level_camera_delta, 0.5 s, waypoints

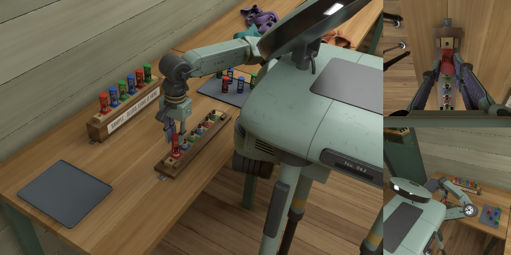R -40 770 893, 0 100 0, -84 0 54, 25. Base. Camera 882, 1 63 77, 100 -1 0

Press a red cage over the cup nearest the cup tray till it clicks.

R500511500500500500491 B500500500
